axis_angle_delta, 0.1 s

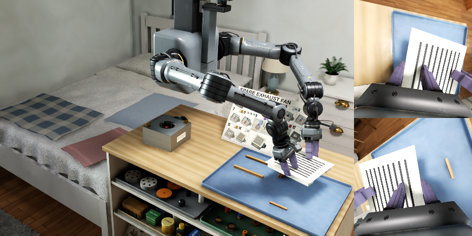R 592 -80 125, 35 19 -92, -18 -95 -27, 43. L 625 83 125, 25 -30 -92, -18 -95 27, 44. Base. Camera 993 -1444 1004, -53 73 -44, 80 60 2

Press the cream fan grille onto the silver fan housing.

right position: -3.6 0.4 2.5; rotation: 0.17 -0.02 -0.98 4.1; gripper: 4.2
left position: -2.6 -0.6 2.5; rotation: -0.15 0.01 -0.99 4.6; gripper: 4.3
base: 0.0 0.0 0.0
